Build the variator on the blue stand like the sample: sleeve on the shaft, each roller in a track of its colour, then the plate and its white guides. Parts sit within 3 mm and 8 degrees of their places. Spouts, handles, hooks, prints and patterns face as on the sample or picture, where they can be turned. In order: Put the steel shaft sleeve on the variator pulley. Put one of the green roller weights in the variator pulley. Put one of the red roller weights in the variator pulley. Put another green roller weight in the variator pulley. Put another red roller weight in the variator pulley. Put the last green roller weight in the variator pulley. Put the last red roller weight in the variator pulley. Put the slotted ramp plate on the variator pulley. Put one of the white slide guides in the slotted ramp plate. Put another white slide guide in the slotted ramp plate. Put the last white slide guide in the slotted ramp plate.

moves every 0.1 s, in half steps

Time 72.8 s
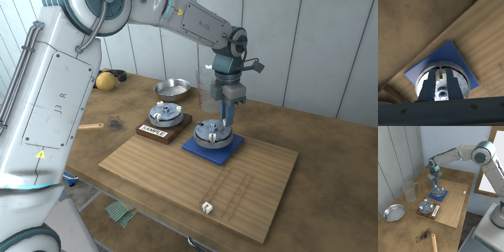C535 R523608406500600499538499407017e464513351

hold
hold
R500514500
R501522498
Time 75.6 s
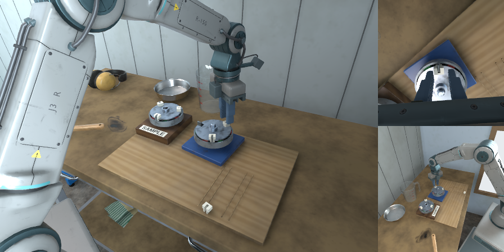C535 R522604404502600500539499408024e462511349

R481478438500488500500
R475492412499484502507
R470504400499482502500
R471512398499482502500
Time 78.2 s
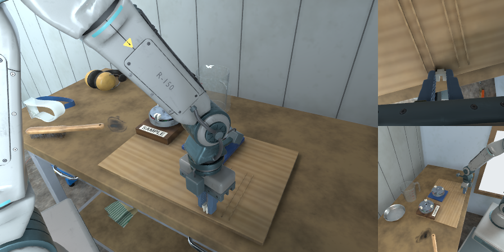C535 R504622343500600500572500430017e453496319

R498494499
R499490502500502500500
R500480516500512500500
R501472538500524500500
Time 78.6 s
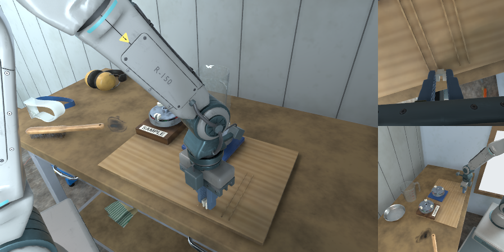C535 R504619346500600500567500426017e451496318

R500468567500542500500
R500470592500558500500
R500470604500566500500
R500468607500568500500
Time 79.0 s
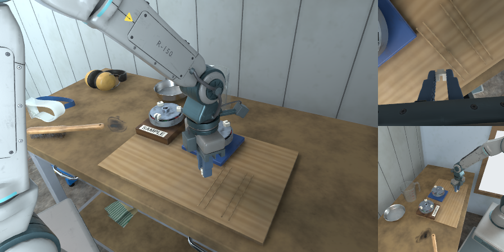C535 R504612365500600499531499405017e450496324

R500468604502568501500
R500470604503568499500
R500470604501568498500
R500470604500568500500
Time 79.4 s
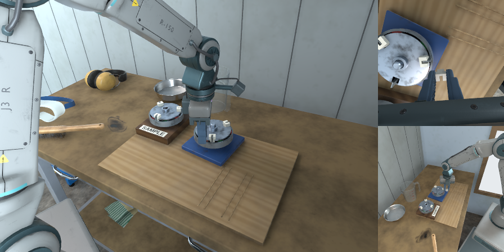C535 R504605388500600499481499402017e450500334

R501478605500568500500
R500486599500566500500
R500494576503550499500
R501498549503532499500e495520536
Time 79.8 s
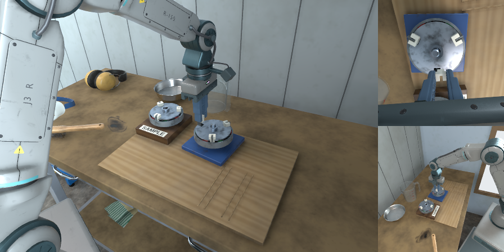C535 R504603407500600500443500418017e450506347

R501500522501518498500
R498500508500506500500
hold
hold
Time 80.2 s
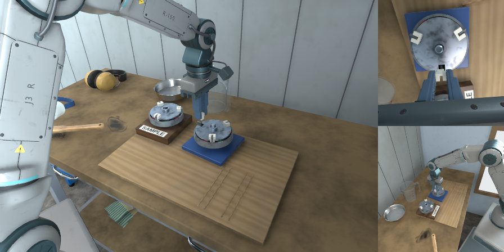C535 R504603409500600500438500421017e449507350

hold
hold
R501506498
R501512498
R501516498
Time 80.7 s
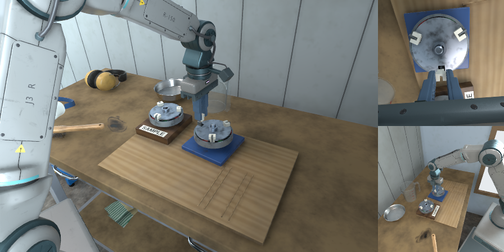C535 R504604408500600500439500421017e450508350

R500514500
R500514500
R500514500
R501514498
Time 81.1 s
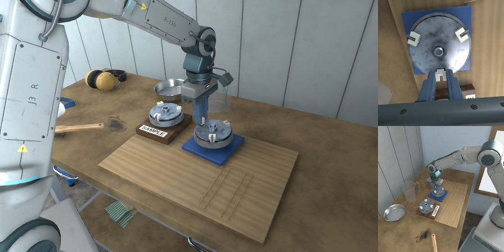C535 R504607408500600500439500421017e450508351

R501512498
R500508500
hold
hold
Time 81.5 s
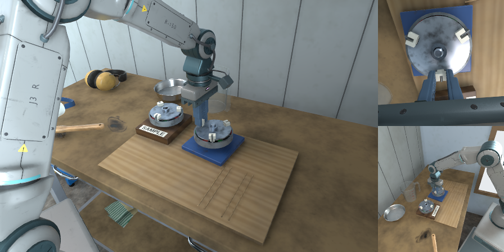C535 R504608408500600500439500421017e450509352

hold
R500512500
R500520500
R500528500
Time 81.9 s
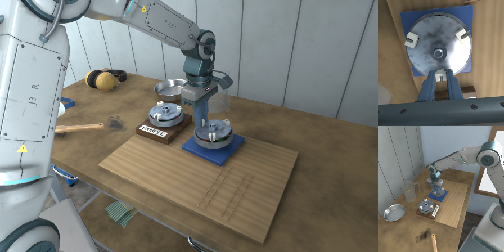C535 R504609408501600500439501421017e450509352

R500532500
R500534500
R500530500
R500528500
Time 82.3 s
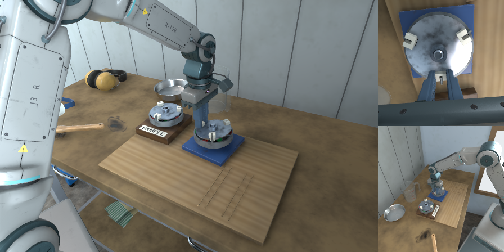C535 R504610408501600500439501421017e451509353

R500526500
R500518500
R500508500
R500500500501500503500
R500494500
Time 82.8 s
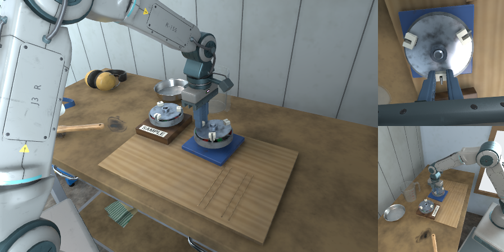C535 R504610408500600500439500421017e451509352

R500494500
R500496500502500501500
hold
hold
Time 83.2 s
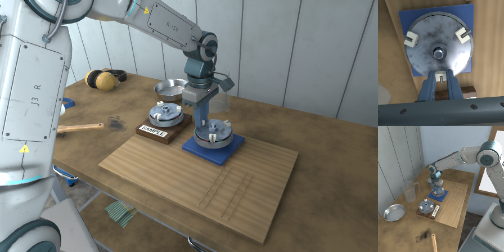C535 R504609408499600501439500421017e451509351

R500500500498500499510
R500500500498500499507
R500498500
R500490500502500501500
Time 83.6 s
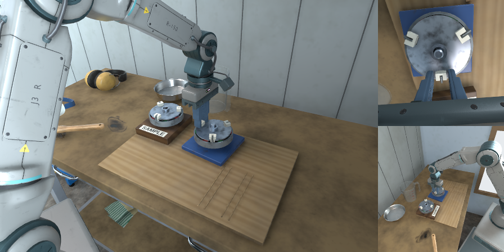C535 R504609408499600501439500421024e451509352

R503476499
R503454499
R499436497500500500540
R493426492500500500540
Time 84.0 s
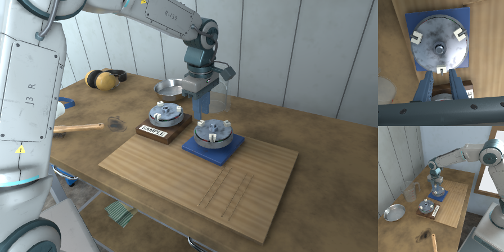C535 R504600408499600501439500421042e450506348

R489424482498500499540
R483424474498500499540
R478428466498500499540
R479446469498500499513
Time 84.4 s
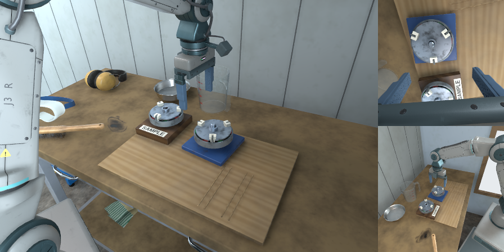C535 R501584403500600501439500421106e445501339

R485466478498500499500
R493486489
R498496496
hold
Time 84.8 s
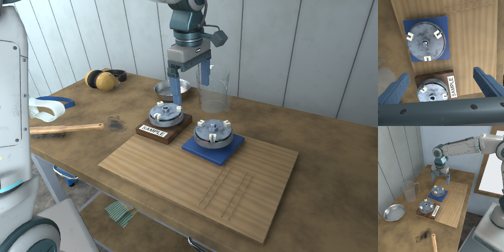C535 R499579400500600500439500421110e443499335

hold
hold
hold
hold
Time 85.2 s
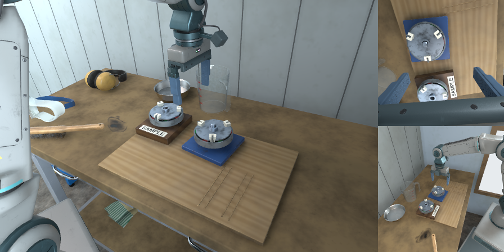C535 R499579400500600500439500421110e443499335

hold
hold
hold
hold
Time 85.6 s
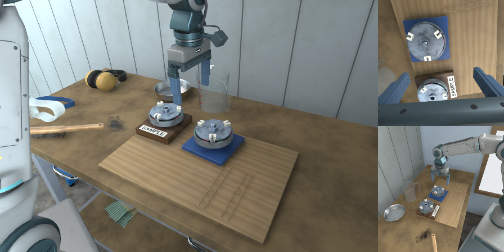C535 R499579400500600500439500421110e443499335

done
